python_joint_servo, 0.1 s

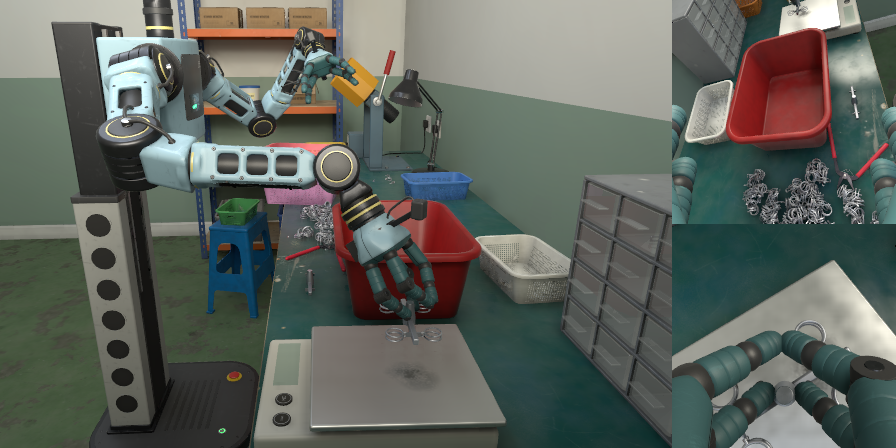R joints 15 67 -13 79 -133 57 -55, 538 -617 160, 50 -34 -80, -56 -83 0, 0, tips 19 -8 130, 19 6 130, -19 14 131, -19 -14 131. L joints 39 37 -9 120 -87 88 -133, 447 101 424, 22 -83 -52, -94 -4 -35, 112, tips 19 66 131, 19 -66 131, -19 -66 131, -19 66 131. Torso joints 691. Camera 384 -1240 487, 6 95 -32, 100 -6 0
right.servo_j([0.258, 1.167, -0.224, 1.370, -2.318, 0.987, -0.958])
right.gripper.move(0.000)
right.move_thumb(0.019, -0.008, 0.130)
right.move_index(0.019, 0.006, 0.130)
right.move_middle(-0.019, 0.014, 0.131)
right.move_ring(-0.019, -0.014, 0.131)
left.servo_j([0.687, 0.643, -0.158, 2.102, -1.519, 1.537, -2.325])
left.gripper.move(0.112)
left.move_thumb(0.019, 0.066, 0.131)
left.move_index(0.019, -0.066, 0.131)
left.move_middle(-0.019, -0.066, 0.131)
left.move_ring(-0.019, 0.066, 0.131)
torso.move(0.691)

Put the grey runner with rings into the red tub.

right.servo_j([0.258, 1.168, -0.225, 1.396, -2.322, 1.001, -0.946])
right.move_thumb(0.019, -0.006, 0.130)
right.move_index(0.019, 0.002, 0.129)
right.move_middle(-0.019, 0.009, 0.130)
right.move_ring(-0.019, -0.009, 0.130)
left.servo_j([0.686, 0.643, -0.157, 2.102, -1.519, 1.537, -2.325])
